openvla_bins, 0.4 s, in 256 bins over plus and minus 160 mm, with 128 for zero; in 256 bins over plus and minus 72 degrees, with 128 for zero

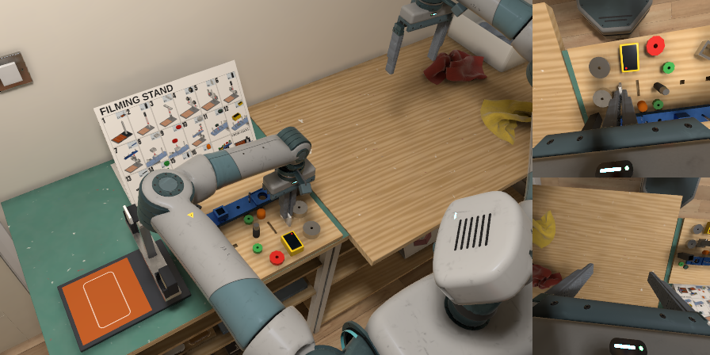R 386 -309 1284, -2 65 76, -90 33 -30, 128. L 55 93 1314, -2 64 76, -85 39 -35, 5. Camera 1123, 2 -64 -76

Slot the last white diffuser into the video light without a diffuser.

128 128 128 128 128 128 255 116 115 93 128 128 128 0
